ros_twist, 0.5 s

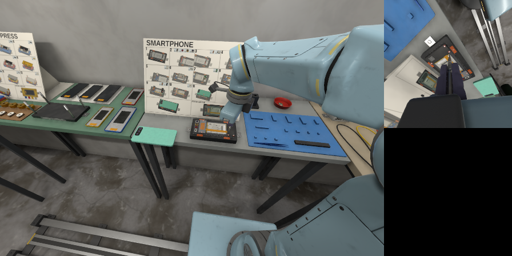R 387 111 99, 0 -1 -100, -91 41 -1, 7. Base. Head 8 46. Camera 19 196 426, 69 10 -72, 14 -99 0

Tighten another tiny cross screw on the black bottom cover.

twist: {linear: {x: -0.002, y: -0.002, z: 0.015}, angular: {x: 0.00, y: 0.01, z: -1.24}}
gripper: {position: 0.000}
cmd_vel: {linear: {x: 0.000, y: 0.000}, angular: {z: 0.000}}
head: {pan: 0.00, tilt: 0.00}
